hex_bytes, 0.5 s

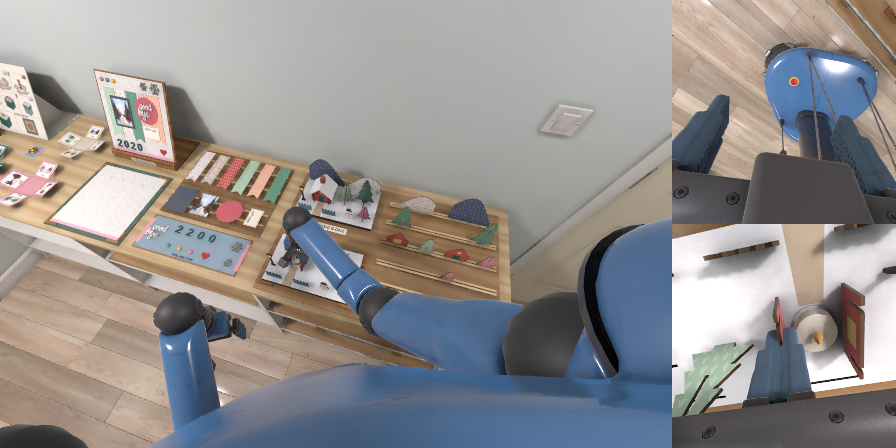R -104 838 406, -1 100 0, -95 -1 30, 2. L -285 743 141, 1 100 0, 98 -1 22, 94. Base. Camera 898, 0 84 54, 100 0 0

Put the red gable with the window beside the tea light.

7FF7FE805800800800CFB800800800800800800000800800800
